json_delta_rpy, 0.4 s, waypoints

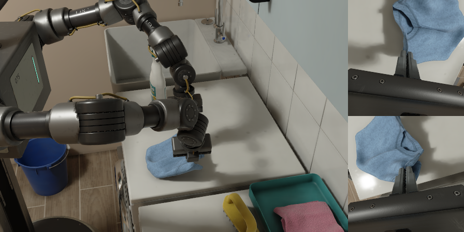R 620 -101 89, -3 44 -90, 99 11 2, 4. L 607 29 91, 5 -17 -98, -99 -12 -3, 2. Base. Camera 612 -1078 995, -3 80 -61, 100 2 -3

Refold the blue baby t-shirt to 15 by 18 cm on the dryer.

{"right": {"position": {"x": -9.8, "y": -3.5, "z": 31.9}, "rotation": {"roll": -1.3, "pitch": -2.7, "yaw": 0.0}, "grip": 0.06}, "left": {"position": {"x": -16.3, "y": 18.9, "z": 30.3}, "rotation": {"roll": 0.5, "pitch": -1.9, "yaw": 0.0}, "grip": 0.06}}
